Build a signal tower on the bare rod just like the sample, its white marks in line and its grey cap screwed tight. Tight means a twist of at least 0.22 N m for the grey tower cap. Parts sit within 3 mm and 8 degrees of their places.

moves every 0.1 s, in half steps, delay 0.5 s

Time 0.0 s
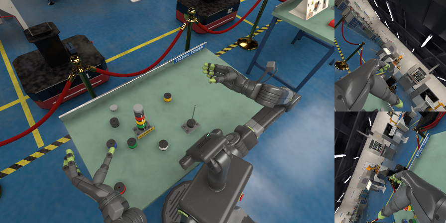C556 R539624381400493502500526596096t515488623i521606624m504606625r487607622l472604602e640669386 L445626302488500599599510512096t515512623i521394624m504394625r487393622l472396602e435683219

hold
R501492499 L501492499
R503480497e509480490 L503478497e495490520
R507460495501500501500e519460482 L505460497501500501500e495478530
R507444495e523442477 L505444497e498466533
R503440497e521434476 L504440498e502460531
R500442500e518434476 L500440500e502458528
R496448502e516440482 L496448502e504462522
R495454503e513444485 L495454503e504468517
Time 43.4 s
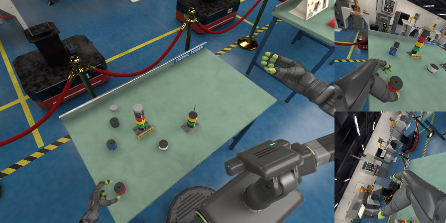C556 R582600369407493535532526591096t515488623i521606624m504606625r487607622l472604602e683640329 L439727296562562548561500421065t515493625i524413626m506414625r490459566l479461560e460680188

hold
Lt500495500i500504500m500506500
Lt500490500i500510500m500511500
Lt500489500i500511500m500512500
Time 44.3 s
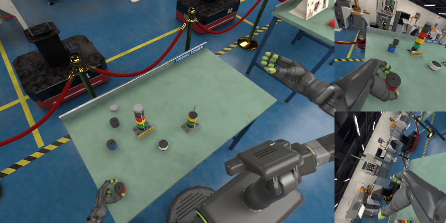C556 R582600369407493535532526591096t515488623i521606624m504606625r487607622l472604602e683640329 L443733299561563548562500421051t515487625i524420626m506422625r490459566l479461560e458679190

L499490502t503463488i498518495m499517494r500500497
L499472502t503464489i498519496m500519494r500500497l501499498
L503450503t503467490i498518496m500518495l501500498
L506432507t502471492i499515497m500515496r500500497l500500498
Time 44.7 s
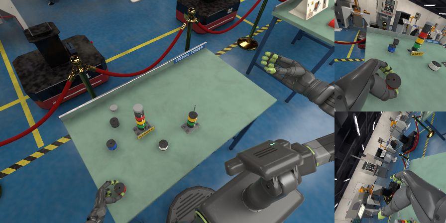C556 R582600369407493535532526591096t515488623i521606624m504606625r487607622l472604602e683640329 L443733299561563548562500422044t515484625i524426626m506426625r490459565l478461559e458679190

L517420522t502476494i499513497m499513496l500500498e504492495
L533418541t501480496i499511498m499511497r500499497l500500498
L551426561t501482497i499509499m500510498l500499498
L565442574t501483497i499508499m500509498r500499498
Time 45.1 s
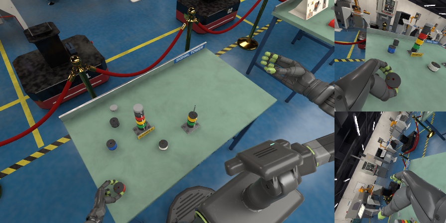C556 R582600369407493535532526591096t515488623i521606624m504606625r487607622l472604602e683640329 L442730299561563548562500422042t515482624i524426625m506426625r490459561l479460556e459679189

L574454584t501484497m500508498l500499499
L577458587t501482497r499499499l500499499
L577460587t501479496i499510498m500510497
L577460587501500498500t501477495i499511498m500511497r500499499
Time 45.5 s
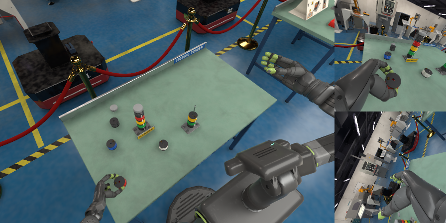C556 R582600369407493535532526591096t515488623i521606624m504606625r487607622l472604602e683641329 L447715303561563548562500422042t515483624i524426625m506426625r490459558l479460553e460677188

L576462584r500499499
L575460586m499511497
L575460586e450476614
L575460586
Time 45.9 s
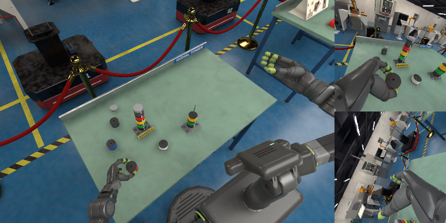C556 R582600369407493535532526591096t515488623i521606624m504606625r487607622l472604602e683641329 L461707318561563548562500421043t515484624i524426626m506426625r490458557l478459551e451672197

L575460586500500500500
L576462584
L575462586
L575462586e500470638
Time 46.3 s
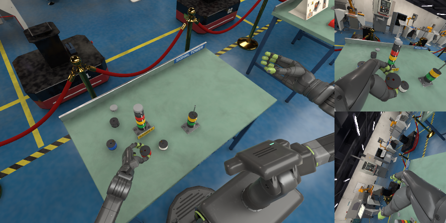C556 R582600369407493535532526591096t515488623i521606624m504606625r487607622l472604602e683641329 L476699335561563548561500421042t514484624i524427626m506426625r490457556l478458551e441670214

L575460586e512468636
L576460584e521468629
L574460584e531470622
L573462581t503478496i499510498e538470614
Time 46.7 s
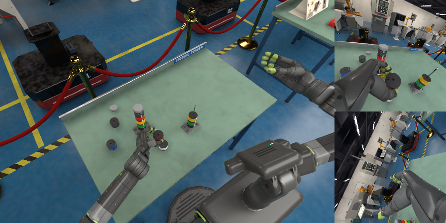C556 R582600369407493535532526591096t515488623i521606624m504606625r487607622l472604602e683641329 L490692351562563547561500421042t514484624i524427626m506426625r490457556l478458551e434665238

L565464574e542470599
L556470564e542478584
L544476550e537482564
L533482537e529486546
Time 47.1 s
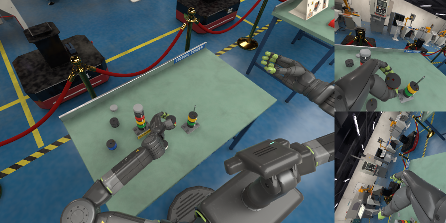C556 R583600370407493535532526591096t515488623i521606624m504606625r487607622l472604602e683641329 L505685367562563547561500421042t514484624i524427626m506426625r490457556l478458551e436659264

L519486523
Lt501477496
L501498503
hold
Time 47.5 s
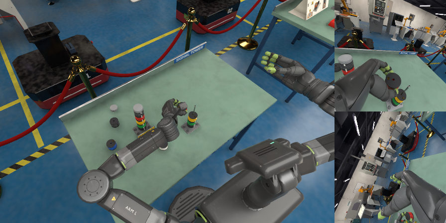C556 R583601370407493535532527591096t515488623i521606624m504606625r487607622l472604602e683641329 L518679381561563547561500421042t515484624i524426626m506427625r490457556l478458551e443653284

hold
Lt501478496
hold
L497498497
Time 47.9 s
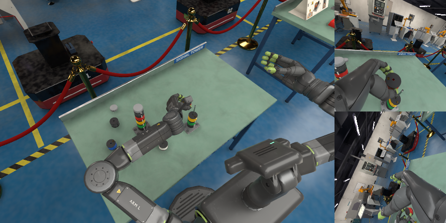C556 R583601370407493535532527591096t515488623i521606624m504606625r487607622l472604602e683640329 L522677385561563547561500421042t515484624i524426626m506427625r490457556l478458551e448651291

L496498494
Lt501479496m500510497
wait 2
L513500505
L530502510497500501500
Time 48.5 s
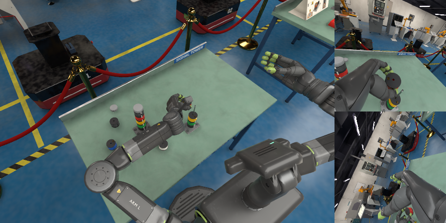C556 R583601370407493535532527591096t515488623i521606624m504606625r487607622l472604602e683641329 L522677385561563548561500421042t515484625i524426626m506427625r490457556l478458551e448652291

L547506517
L553506517495500502500
L545508516e534488539
L535504510497500501500e529486531
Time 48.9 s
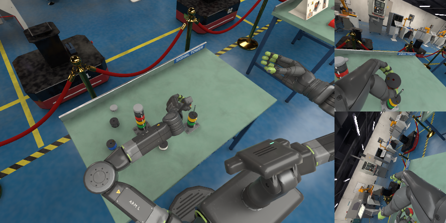C556 R583601370407493535532526591096t515488623i521606624m504606625r487607622l472604602e683641329 L522677384561563548561500421042t514484625i524427626m506427625r490457556l478458551e447652290

L517502505e515494517
hold
hold
hold
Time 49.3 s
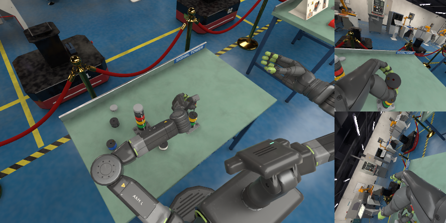C556 R583601370407493535532527591096t515488623i521606624m504606625r487607622l472604602e683641329 L529678387561564546561499421042t514484624i524427626m506427625r490457556l478458551e452651297

hold
L498502499
L498506499
L498510499
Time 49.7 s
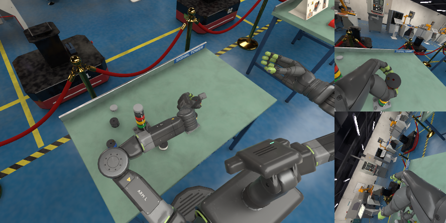C556 R583601370407493535532527591096t515488623i521606624m504606625r487607622l472604602e683640329 L534679389560565545561498421042t514484624i524427626m506427625r490457556l478458551e456650301

L498510499
L498510499
L498510499
L498508499
hold
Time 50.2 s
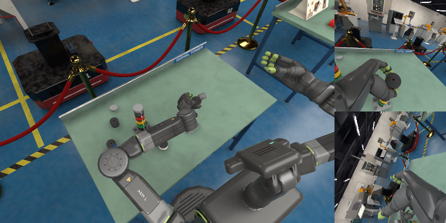C556 R583601370407493535532527591096t515488623i521606624m504606625r487607622l472604602e683641329 L534679389561565545561498421042t514484625i524427626m506427625r490457556l478458551e456650301

hold
Lt503479496
hold
L498502499
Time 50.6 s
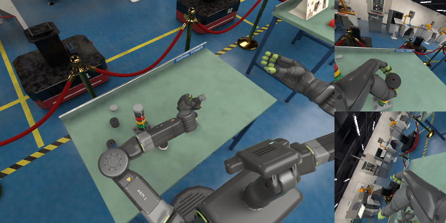C556 R583601370407493535532526591096t515488623i521606624m504606625r487607622l472604602e683641329 L534682389561565545561498421042t514484624i524427626m506427625r490457556l478458551e456651302

L498516499
L498534499
L498556499t501478495
L498566499e501538509
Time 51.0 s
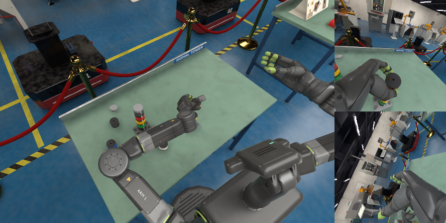C556 R583601370407493535532526591096t515488623i521606624m504606625r487607622l472604602e683641329 L534682389561565545561498421042t515484625i524427626m506427625r490457556l478458551e456652302

L498568499
L498556499
L499542497t501476495m499511497
L498524499
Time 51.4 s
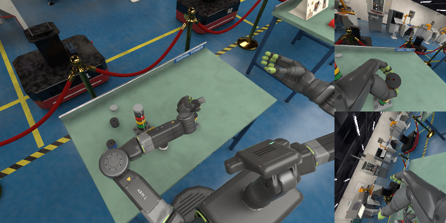C556 R583601370407493535532526591096t515488623i521606624m504606625r487607622l472604602e683641329 L534686389560565545561498421042t516484625i524427626m506427625r490457556l478458551e456654302

L498510499
Lt502478496m500511497
hold
hold
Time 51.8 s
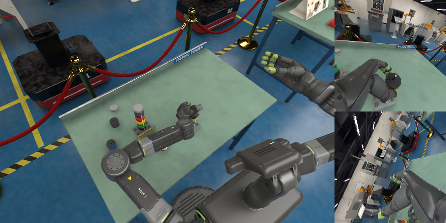C556 R583601370407493535532527591096t515488623i521606624m504606625r487607622l472604602e683640329 L534699389561565545561498421042t515484624i524427626m506427625r490457556l478458551e455662303

Lt501488498i499505499m500506498
Lt500499500i500500501m499500500
Lt500501500i500499500m500499500
Lt500501500i500499500m500499500
Lt500502500i500498499m500498500
L498500499t500502500i500497500m500497500
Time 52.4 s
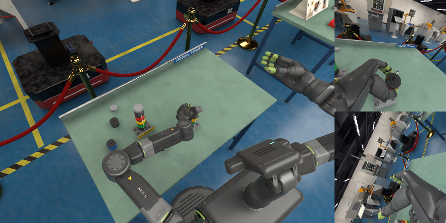C556 R583601370407493535532527591096t515488623i521606624m504606625r487607622l472604602e683640329 L534701389561565545561498421042t515484624i524427626m506427625r490457556l478458551e455664304

L498500499500506500500t500507500i500491500m500491500r500501504l500501501
L497500501500512500500t500505500i500492500l501502505
L495500502500520500500t500503500r500503504l500501504
L495500502500526500500r500501505l500501503e489484485
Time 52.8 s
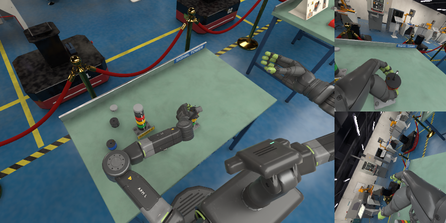C556 R583601370407493535532527591096t515488623i521606624m504606625r487607622l472604602e683640329 L534701389561565545561498421047t515486624i524424626m506425625r490457556l478458551e455664304

L495498502500532500500r500501505l500500502
L497498503500538500500r500500504
L499500504498540499500l501500502
L498498506498540499500r500500501
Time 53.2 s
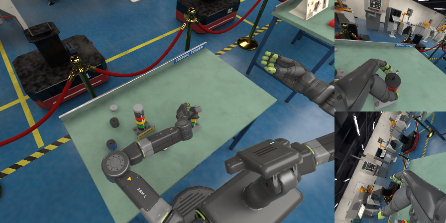C556 R583601370407493535532527591096t515488623i521606624m504606625r487607622l472604602e683640329 L535701389563565542557498418061t515492624i524416626m506416625r490458559l478460554e454664303

L498496506500538500500r500500501l500500502e511448500
L495496507502534501500e509472504
L495498507502534501500l500500501
L498498506500536500500
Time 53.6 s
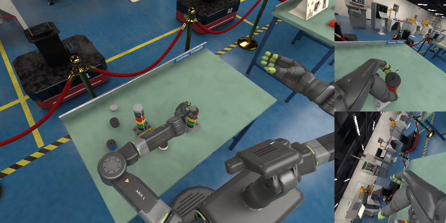C556 R583601370407493535532526591096t515488623i521606624m504606625r487607622l472604602e683640329 L535701389570566527538498408062t515492624i524415626m506416625r490460565l478460557e452661300

L499498504500540500500
L501498503500542500500
L503498503501542498500
L503500503501542498500
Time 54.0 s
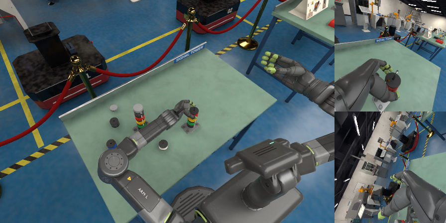C556 R583601370407493535532527591096t515488623i521606624m504606625r487607622l472604602e683641329 L534701389575566510515498401062t515492624i524415626m506416625r490460566l478460559e454653300

L501500503500542500500e540534535
L501500503500540500500
L501498503500538500500
L502500501501532498500
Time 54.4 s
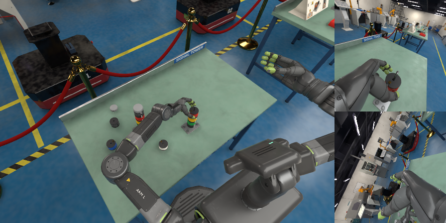C556 R582601370407493535532527591096t515488623i521606624m504606625r487607622l472604602e683641329 L535701390575566490489498401062t515492624i524415626m506416625r490460566l478461559e454668303

L502498501500526500500
L500498500500520500500
L500498500500514500500
hold
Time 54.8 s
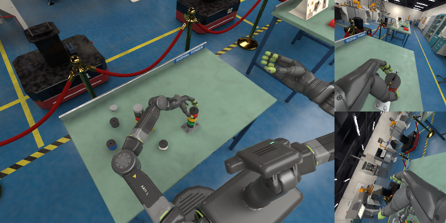C556 R583600370407493535532526591096t515488623i521606624m504606625r487607622l472604602e683640329 L535701390570565471463498407062t515492624i524415626m506416625r490460566l478461559e461676309

hold
hold
Lt500495500i500504500m500505500
Lt500489500i500510500m500511500
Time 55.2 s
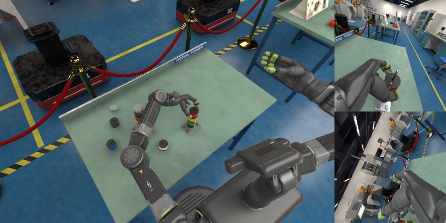C556 R583601370407493535532527591096t515488623i521606624m504606625r487607622l472604602e683640329 L535701390564565459448498414062t515492624i524415626m506416625r490460566l478461559e468678315

Lt500488500i500511500m500511500
Lt500497500i500502500m500502500
Lt501486498i499504499m500505498r500500498l501500499
Lt503470492i498511497m500512495r500500497l501500497
Lt504461487i498517496m500518494r500500497
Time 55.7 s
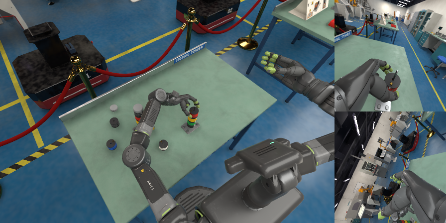C556 R583601370407493535532527591096t515488623i521606624m504606625r487607622l472604602e683640329 L535701390564565458447498415052t515487625i524420626m506421625r490460566l478461559e470678316

Lr500500497l501500498
L498496499500496500500t503461487i499519496m499520494r500500497l501500498
L498496499500490500500t503464488i499518496m499519494r500500497l500500498
L498496499502484501500t502468490i499516497m500517495r500500497l500500498
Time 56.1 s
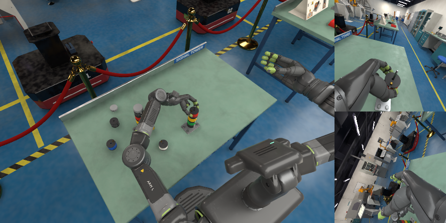C556 R583601370407493535532527591096t515488623i521606624m504606625r487607622l472604602e683640329 L535701390563565458447498415044t515483624i523425625m506424625r490460565l479461558e470678316

L496498499502478501500t502472493i499512498m500514497r500499497l500500498
L495498496500470500500t502476494i499509498m500511497l500499498e457486468
L495496496500464500500t501479496i499508499m499510498r500499498l500499498
L496496494501460498500t501482497i499507499m500509498
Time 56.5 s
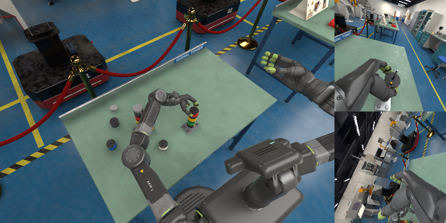C556 R583601370407493535532527591096t515488623i521606624m504606625r487607622l472604602e683640329 L535701390564565459448498415041t515482624i524426625m506425625r490460561l479460555e469678316

L496496494501458498500t501483497i499506499r500499499l500499499
L494498493501458498500m500508498
L496498494500458500500t501479496i499507499m499509498r499499499
L496498494500460500500t502476495i499509498m499511497r499499499
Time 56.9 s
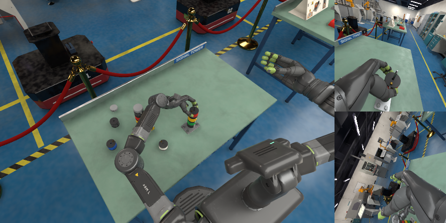C556 R583601370407493535532526591096t515488623i521606624m504606625r487607622l472604602e683640329 L535701390569566470462498407042t515483624i524426625m506425625r490459558l479460552e463677311

L496498494500464500500t502475494
L497498497500466500500r500499499e517382494
L495498496498470499500
L496498494498476499500i499510498e519434497
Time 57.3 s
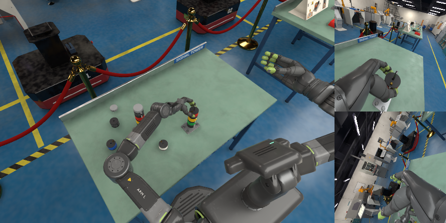C556 R583601370407493535532526591096t515488623i521606624m504606625r487607622l472604602e683641329 L535701390575565490489498401043t515483624i523426625m506425625r490459557l478459551e455671304

L498500495499478497500t501475494m500512496
L497500497501478498500
L497498497501472498500
L498498495500464500500
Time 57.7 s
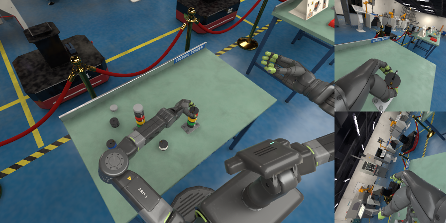C556 R583600370407493535532526591096t515488623i521606624m504606625r487607622l472604602e683641329 L535701389575566509512499401042t515483624i523426625m506425625r490458556l478458551e454654301

L498498495500458500500
L498496495500458500500e509530516
L498496495501458498500
L499496493503458499500
